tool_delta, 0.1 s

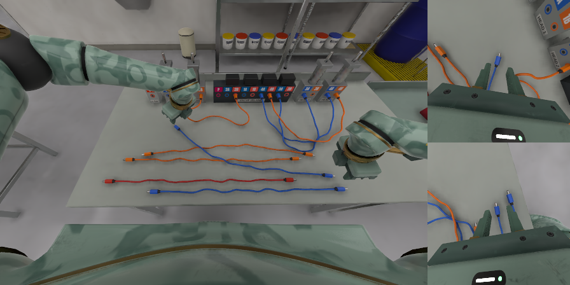R 418 430 165, 40 91 -5, -11 -1 -99, 34. L -146 430 384, -32 91 25, 63 1 77, 34. Base. Head 0 58. Camera 521, 0 85 53, 100 0 0

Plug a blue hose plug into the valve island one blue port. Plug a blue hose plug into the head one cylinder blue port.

R500500501500500500500 L500501500500500500500 B500500500
